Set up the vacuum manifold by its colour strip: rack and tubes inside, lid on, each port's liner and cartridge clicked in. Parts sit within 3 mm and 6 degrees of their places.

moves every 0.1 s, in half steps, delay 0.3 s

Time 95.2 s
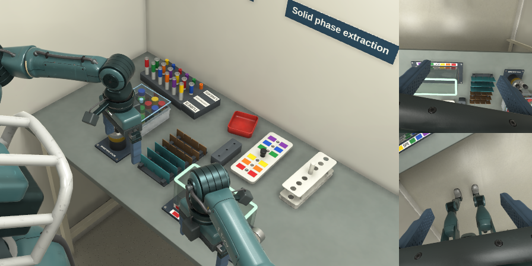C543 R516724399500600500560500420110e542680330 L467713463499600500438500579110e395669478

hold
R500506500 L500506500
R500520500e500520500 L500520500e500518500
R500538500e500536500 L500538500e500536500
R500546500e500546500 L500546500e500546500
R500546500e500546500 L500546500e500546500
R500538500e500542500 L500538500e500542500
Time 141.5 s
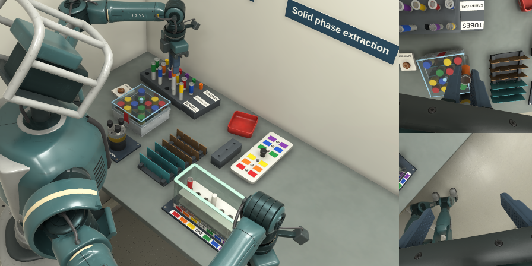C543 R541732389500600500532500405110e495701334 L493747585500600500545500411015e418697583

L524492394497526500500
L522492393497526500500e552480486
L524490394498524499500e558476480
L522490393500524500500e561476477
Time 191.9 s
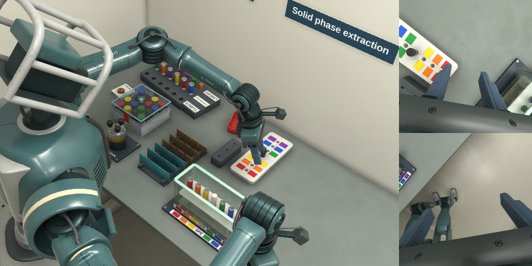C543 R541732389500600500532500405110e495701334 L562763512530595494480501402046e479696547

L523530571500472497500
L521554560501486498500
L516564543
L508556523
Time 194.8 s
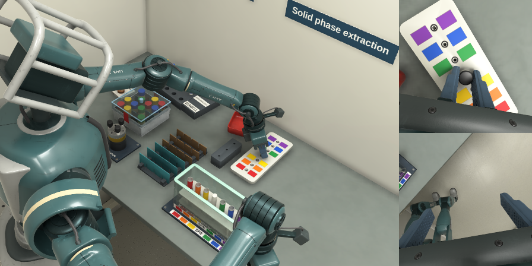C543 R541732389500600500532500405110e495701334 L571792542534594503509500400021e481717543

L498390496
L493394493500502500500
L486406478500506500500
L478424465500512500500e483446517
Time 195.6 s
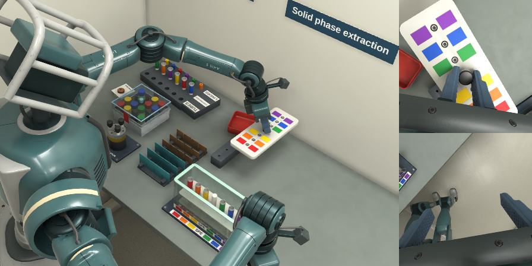C543 R541731389500600500532500405110e495701334 L567759537534594501503500400021e477698550

L468494448498538499500
L467494447500538500500
L466494444500536500500
L465496446500536500500
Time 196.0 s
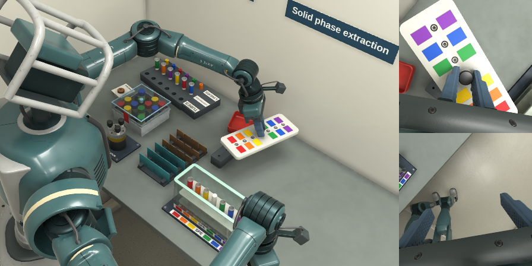C543 R541732389500600500532500405110e495701334 L562757528533594492477500403021e473695554

L464496444500538500500
L464496444500538500500
L464496444500536500500
L462496446500536500500
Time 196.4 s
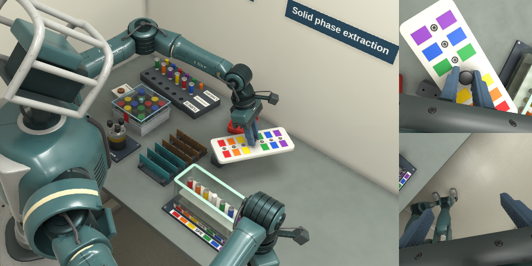C543 R541732389500600500532500405110e495701334 L555756516530594483451500413021e472695556

L462496443500538500500
L462496446500536500500
L462496446500536500500
L464496444498538499500
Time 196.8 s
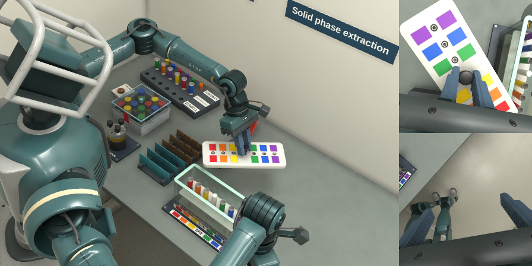C543 R541732389500600500532500405110e495701334 L547755503523594475427500432021e471695557

L464496444500538500500e508496489
L464496447500536500500
L464496447500536500500
L461496448499536502500
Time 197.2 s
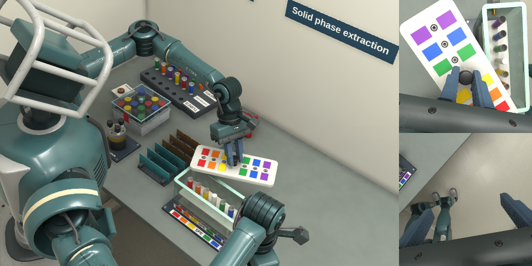C543 R541732389500600500532500405110e495701334 L540755493517594470413500451021e472696556

L464496450500534500500
L465496453500532500500
L472496463500526500500
L483496476498518499500
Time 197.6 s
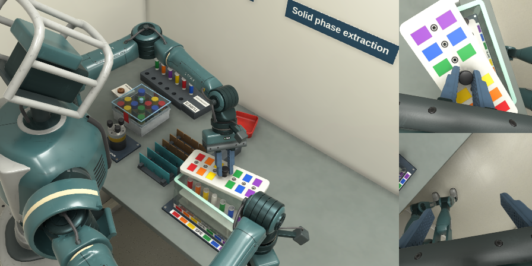C543 R541732389500600500532500405110e495701334 L533755481508594467403500475021e475696553

L493498490
hold
hold
hold
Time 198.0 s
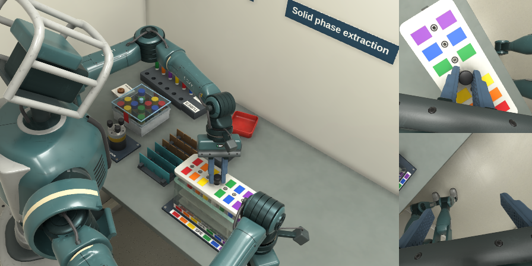C543 R541732389500600500532500405110e495701334 L528754474503594466400500492021e477697549

L501508498502500501500
L500518497502500504500
L500522497
L498520499
L500518500
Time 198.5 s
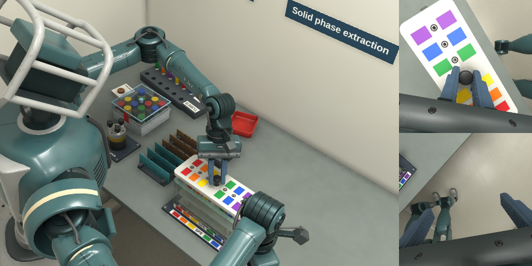C543 R541732389500600500532500405110e495701334 L528756474502594467400499492021e478697549

L500516500
L500510500
hold
hold
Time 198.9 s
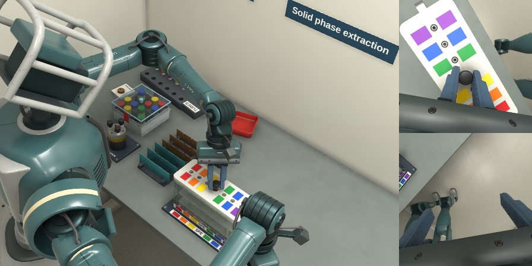C543 R541732389500600500532500405110e495701334 L528761474501594467400499492021e478700548

L500498500
hold
hold
hold
L500500500500500500517
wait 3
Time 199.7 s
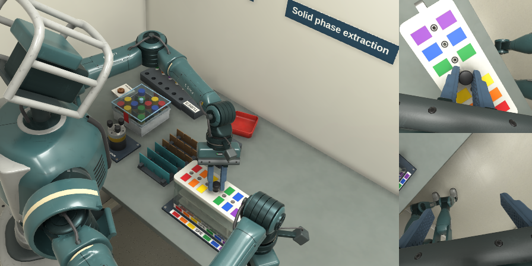C543 R541732389500600500532500405110e495701334 L528761474501594466400499492022e478700548

L500494500
L500482500
L498468506501498498490
L497458522501492498500
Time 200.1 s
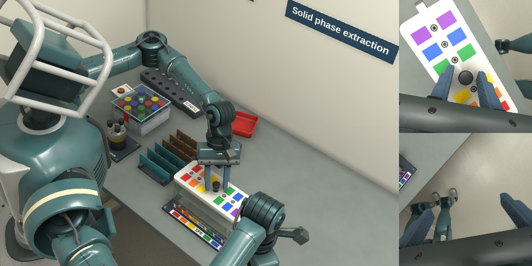C543 R541732389500600500532500405110e495701334 L528761474501594466400499492038e478700548

L493462544500484497500
L490482572500472497500
L488500590498466496500
L487508597498462496500
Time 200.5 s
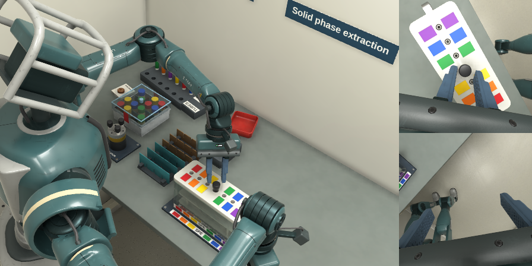C543 R541732388500600500532500405110e495701334 L527754477504594467401500488028e477697550

L486510598498462496500e431500562
L486508598498462496500e428498556
L488508600498464496500e427504551
L488508600500464497500e426504545
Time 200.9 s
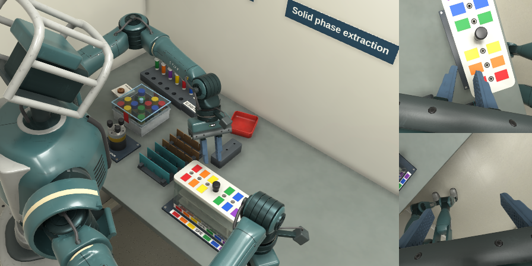C543 R541732389500600500532500405110e495701334 L524754498516593468408503460028e461695567

L487510601501462496500
L486508598499462494500
L485508600498462496500
L487508601498462496500
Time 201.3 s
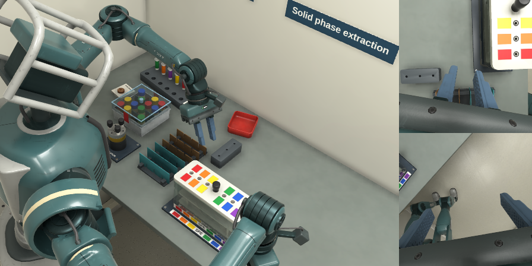C543 R541732389500600500532500405110e495701334 L521755519527592473422505437028e445696576

L487508601501462496500
L485508600501464496500
L484508602498464496500e441506510
L486508603498462496500
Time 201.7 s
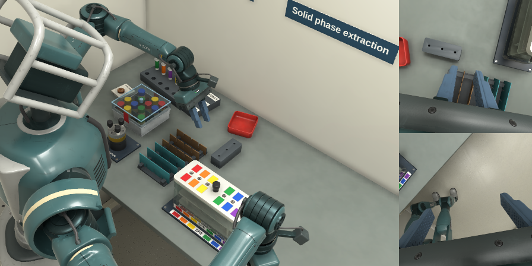C543 R541732389500600500532500405110e495701334 L518757537536591480440506420028e433699581

L486506603499462494500
L484508602499462494500
L484508602499462494500
L484508602498462496500
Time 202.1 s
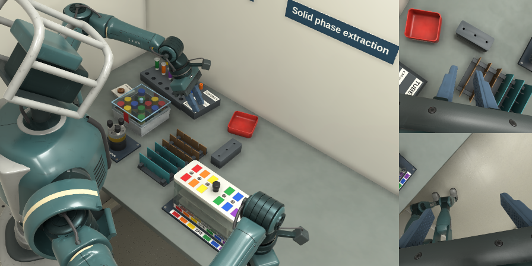C543 R541732389500600500532500405110e495701334 L514758559543590490464507407028e420701583

L484506602500462497500
L484506602500462497500
L484508602499464494500
L482508600499464494500
